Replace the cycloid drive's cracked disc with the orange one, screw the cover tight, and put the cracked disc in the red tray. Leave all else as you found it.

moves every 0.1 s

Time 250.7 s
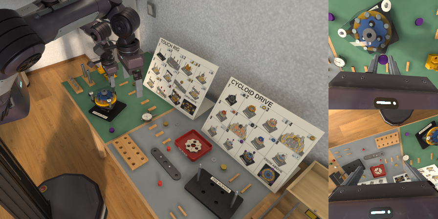C543 R470615410500600500455500589110e426543349 L428680499500600500456500590025e366587530

L498499500500550500500e503489496
L499499500500558500500
L499499500500559500500
L499499500500559500500e504489495
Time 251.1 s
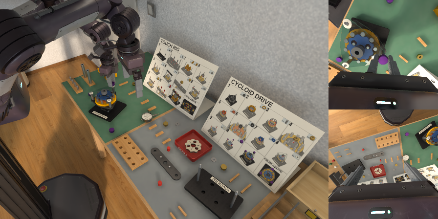C543 R470615410500600500455500589110e426544349 L428680500500600500542500591025e366583529

L499499500500559500500
L499499500500558500500e504488494
L499499499500558500500
L499499499500559500500
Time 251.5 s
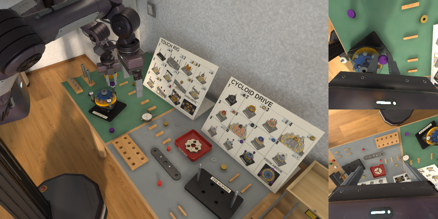C543 R470615410500600500455500589110e426543349 L428680500500600500597500524025e367577527

L499499499500559500500
L498499499500558500500e503497497
L498499499500558500500e502503500
L498499499500559501500
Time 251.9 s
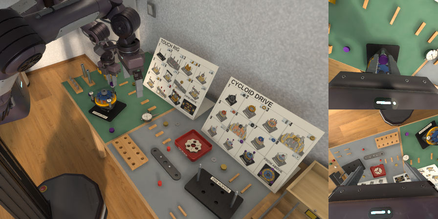C543 R471615410500600500455500589110e426543348 L429680500500600500580500440025e367575526

L498499499500559501500e504503498
L498499499500559500500
L497499499500559500500e502502499
L497499499500559500500e502501499
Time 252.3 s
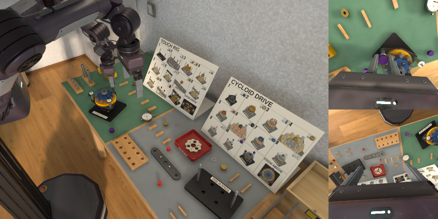C543 R471615410500600500455500589110e426543348 L429680499500600500502500400025e368575526

L497499499500558501500e503501498
L497499499500558500500e503504499
L497499500500558500500
L497499500501559500500e503500498
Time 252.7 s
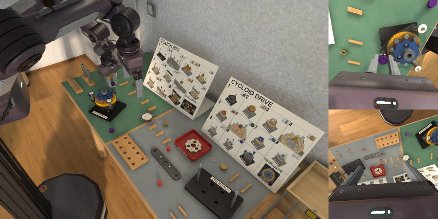C543 R471614410500600500455500589110e426543348 L429680499500600500423500436025e368575526

L497499500501559500500e503503499
L497499500500558500500e502504500
L497499500500554500514
L498499500500534500506
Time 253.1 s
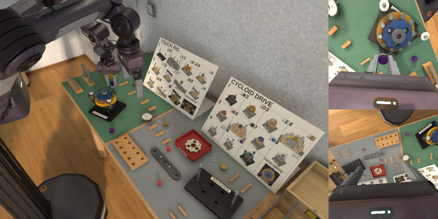C543 R470615410500600500455500589110e426543348 L428680499500600500401500512025e368575526

L498499500500512500500
hold
hold
hold
hold
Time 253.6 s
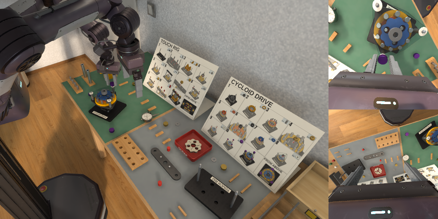C543 R470615410500600500455500589110e426543349 L428680499500600500401500516031e368574525

hold
L499500500500475500500
L499500500500450500500
L499499500500442500500
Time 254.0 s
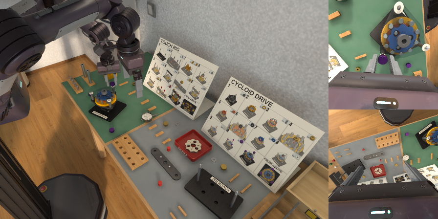C543 R470615410500600500455500589110e426543349 L428680499500600500405500469031e367577527

L499499500500442500500
L499499500500441500500
L499499500501441500500
L499500500501442500500
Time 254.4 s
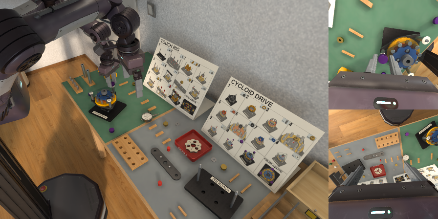C543 R470615410500600500455500589110e426543349 L428680499500600500465500406031e366583529

L499500500500442500500e501508501
L499499500500441500500e501498499
L499499500500441499500
L499499500500442499500e501499499
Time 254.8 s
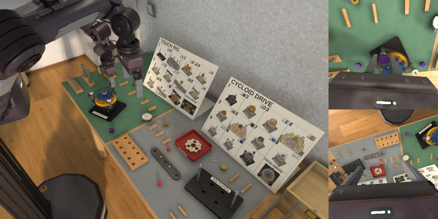C543 R470615410500600500455500589110e426544349 L428680499500600500551500414031e366585530

L499500501500441500500
L499499500500441500500e504498497
L498500500500442500500
L499498500500442500500e503499498
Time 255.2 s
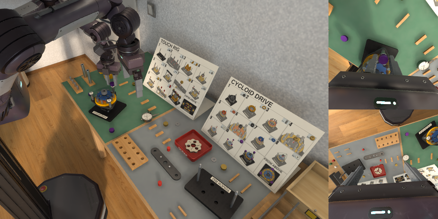C543 R470615410500600500455500589110e426543349 L428680500500600500599500486031e366585530

L498500500500441500500e503500498
L499499499500441500500e503501498
L498500499500441500500e502501499
L499499500500441500500
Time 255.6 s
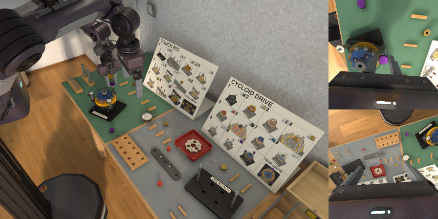C543 R470614410500600500455500589110e426543349 L428680500500600500572500569031e366584530

L498499499500442500500e502501499
L498499499500442500500e502497498
L499499499500442500500e503496497
L499499499500442500500
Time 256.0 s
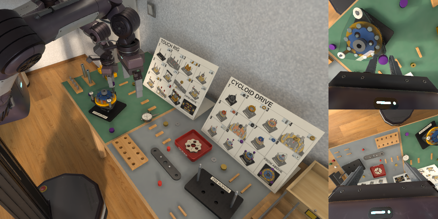C543 R470615410500600500455500589110e426544349 L428680499500600500492500600031e366584530

L499499499500445500469e501508501
L499500500500466500500
L499500500500488500500
hold
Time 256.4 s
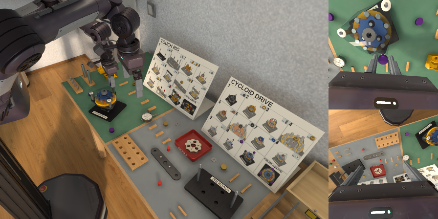C543 R470615410500600500455500589110e426543349 L428680499500600500452500588025e366586530

hold
L498499500
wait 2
L498499500500525500500
L498499500500550500500e504492496
